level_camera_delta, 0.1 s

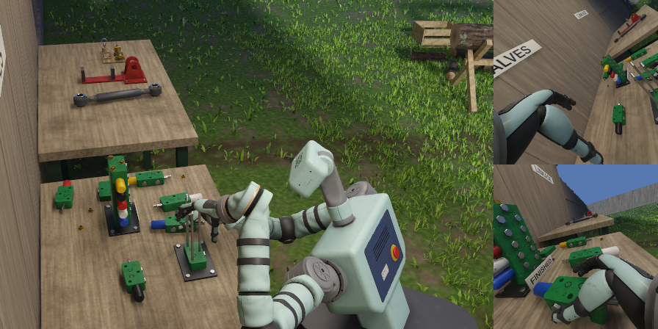R -172 1122 1537, -87 49 -10, -12 0 99, 70, tips 13 -2 104, 20 79 105, 5 82 105. L -84 839 1119, -30 94 15, 83 33 -44, 81, tips 13 10 103, 18 -89 104, 3 -90 105. Base. Camera 1157, 2 51 86, 100 -4 0

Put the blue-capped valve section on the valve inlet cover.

R498511500500500500492t500505500i500496500m500495500 L500500500 B500500500
